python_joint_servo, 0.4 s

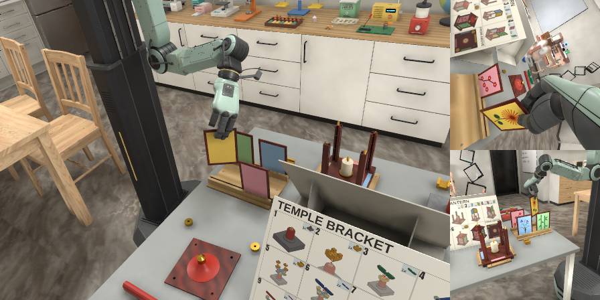R joints 11 -2 111 -42 -97 34, 423 -214 231, -35 -18 -92, 45 -89 1, 0, tips 20 45 148, 30 64 150, 9 64 149, -14 52 68. Torso joints 825. Base. Camera 875 -981 824, -40 69 -60, 90 42 -11
arm.servo_j([0.198, -0.035, 1.944, -0.739, -1.690, 0.589])
arm.gripper.move(0.000)
arm.move_thumb(0.020, 0.045, 0.148)
arm.move_index(0.030, 0.064, 0.150)
arm.move_middle(0.009, 0.064, 0.149)
arm.move_ring(-0.014, 0.052, 0.068)
torso.move(0.825)
base.move(0.000, 0.000, 0.000)

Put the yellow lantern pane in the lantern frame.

arm.servo_j([0.195, -0.082, 2.077, -0.647, -1.578, 0.315])
arm.move_thumb(0.021, 0.058, 0.144)
arm.move_index(0.029, 0.058, 0.147)
arm.move_middle(0.008, 0.059, 0.147)
